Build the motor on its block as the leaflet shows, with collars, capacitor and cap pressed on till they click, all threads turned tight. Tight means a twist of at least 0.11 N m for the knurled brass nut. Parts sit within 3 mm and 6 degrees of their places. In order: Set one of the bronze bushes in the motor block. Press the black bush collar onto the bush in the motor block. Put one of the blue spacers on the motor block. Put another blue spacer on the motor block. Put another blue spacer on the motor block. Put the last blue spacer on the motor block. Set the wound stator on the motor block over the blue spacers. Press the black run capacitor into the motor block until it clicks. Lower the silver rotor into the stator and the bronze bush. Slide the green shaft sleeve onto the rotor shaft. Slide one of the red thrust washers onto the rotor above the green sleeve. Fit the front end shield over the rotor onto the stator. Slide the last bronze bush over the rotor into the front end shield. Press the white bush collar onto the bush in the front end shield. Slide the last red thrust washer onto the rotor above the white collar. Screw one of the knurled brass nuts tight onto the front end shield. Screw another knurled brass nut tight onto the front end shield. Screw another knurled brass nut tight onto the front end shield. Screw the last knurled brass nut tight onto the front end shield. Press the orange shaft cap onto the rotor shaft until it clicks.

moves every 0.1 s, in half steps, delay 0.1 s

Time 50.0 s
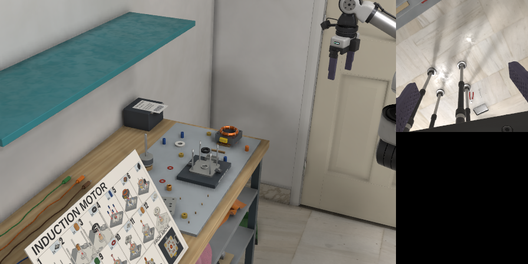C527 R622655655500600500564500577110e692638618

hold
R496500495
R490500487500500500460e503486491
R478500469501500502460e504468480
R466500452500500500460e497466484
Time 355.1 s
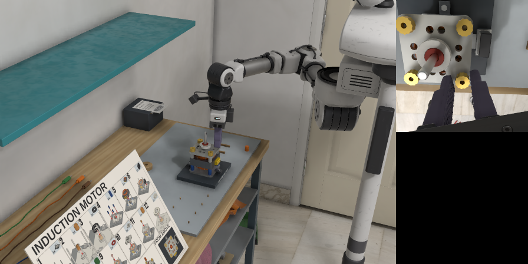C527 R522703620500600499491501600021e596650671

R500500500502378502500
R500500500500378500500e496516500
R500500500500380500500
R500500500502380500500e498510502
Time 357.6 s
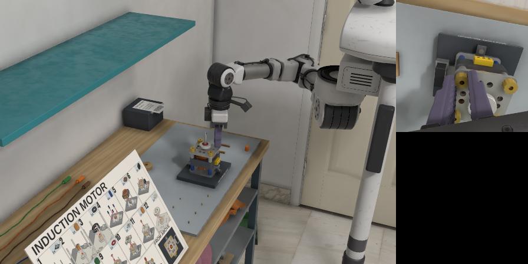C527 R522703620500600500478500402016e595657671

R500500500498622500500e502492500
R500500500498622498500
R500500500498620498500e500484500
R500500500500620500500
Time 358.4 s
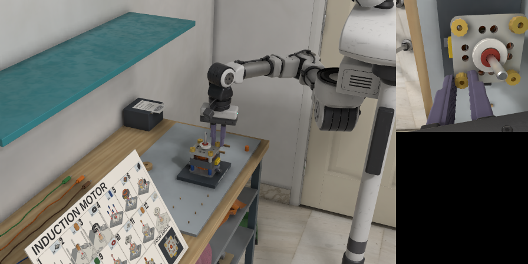C527 R522703620500600500409500542016e596653671

R500500500500622500500
R500500500500620498500e500484500
R498500500498620498500
R498500500498622500500e504486500
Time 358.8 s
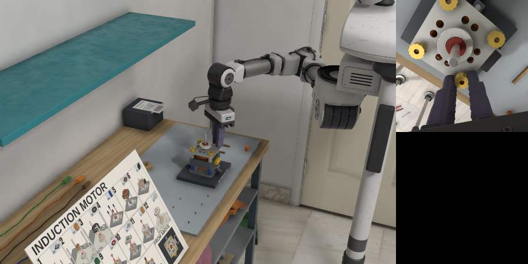C527 R522703620500600500475500597016e596651671

R498500500500622500500
R500500500500622500500e504484500
R500500500500622500500
R500500500500622500500e502478498
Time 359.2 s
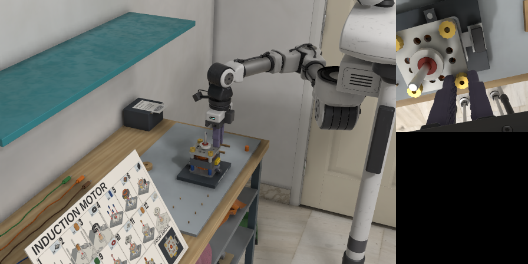C527 R522703620500600500568500573016e596647671

R500500500498622500500
R500500500498622500500
R500500500498620498500e502478498
R500500500500620498500
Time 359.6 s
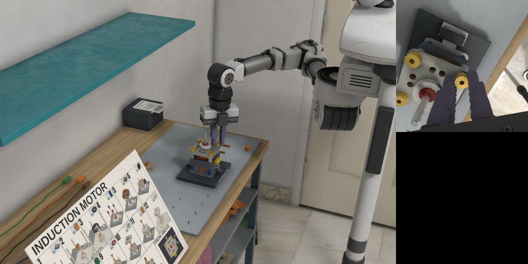C527 R522703620500600500600500493016e597643671

R500500500500618498510
R500500500500582500505
R500500500500534500500
hold
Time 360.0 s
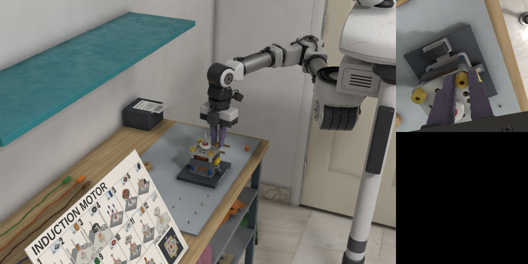C527 R522703620500600500580500439026e597641671

R500500500500500500500
hold
hold
hold
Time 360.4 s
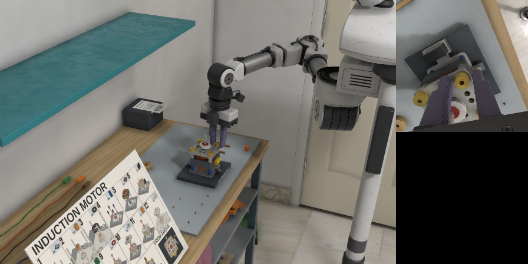C527 R522703620500600500579500439021e597641671

hold
hold
R500500500500452500500e498504500
R500500500500402500500
R500500500500380500500e496520502
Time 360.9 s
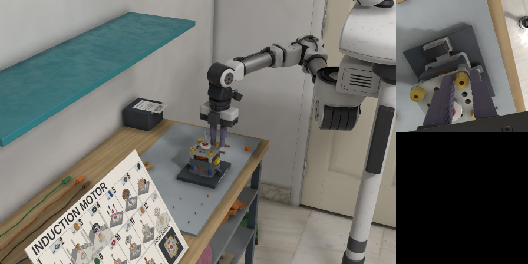C527 R522703620500600500595500469021e597642671

R500500500502380502500
R500500500502380502500e500516502
R500500500500378500500
R500500500500378500500e500516502
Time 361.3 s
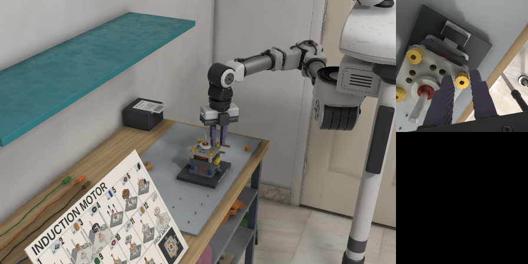C527 R522703620500600500577500563021e597646671

R500500500500380500500
R500500500502380500500e498512502
R498500500502378500500
R500500500500378502500e500514500
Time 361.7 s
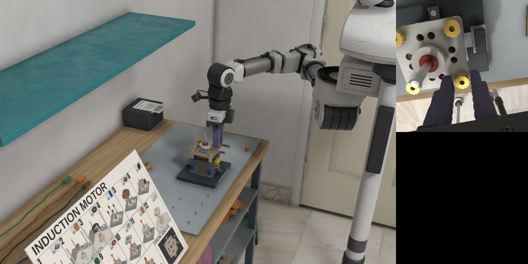C527 R522703620500600500511500599021e596650671

R500500500500380500500
R500500500502380500500e500508502
R500500500502380502500
R500500500500380500500
